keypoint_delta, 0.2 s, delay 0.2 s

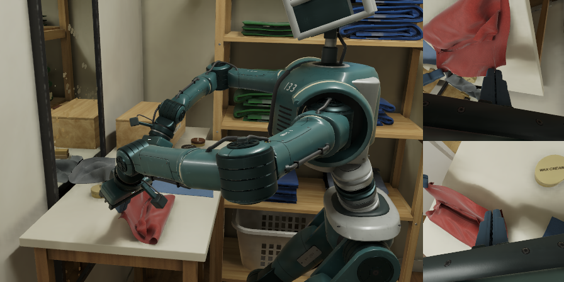R -189 463 1125, -40 80 -45, -54 19 82, 2. L -204 461 942, -28 79 55, -70 22 -67, 0. Base. Camera 542, 1 30 95, 100 -2 0

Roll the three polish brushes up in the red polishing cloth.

R510489504501493491498493489 L510489493504491514500494506
